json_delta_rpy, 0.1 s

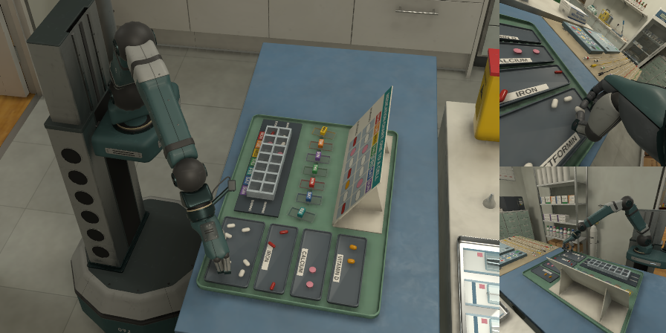R 470 -488 26, 15 6 -99, 44 -90 1, 1, tips 18 32 106, 19 53 108, 7 44 67. Base. Camera 780 -1377 1275, -19 69 -70, 97 23 -3

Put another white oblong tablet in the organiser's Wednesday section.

{"arm": {"grip": 0.00, "middle": {"middle_x": 0.1, "middle_y": 0.0, "middle_z": 1.2}}}
